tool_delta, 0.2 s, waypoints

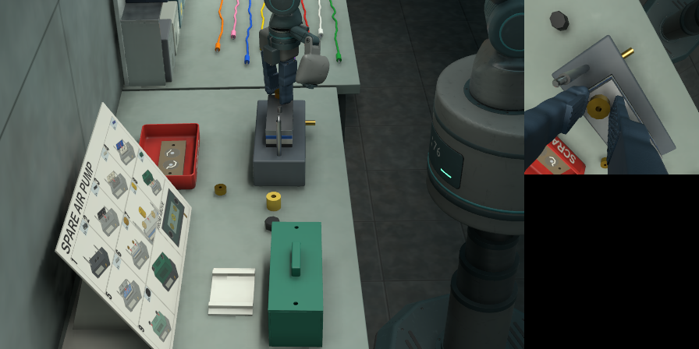R 24 1015 1624, 0 100 0, 62 0 -78, 29. Camera 1146, -1 60 80, 100 2 0

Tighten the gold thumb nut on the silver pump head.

R508497500500500438500
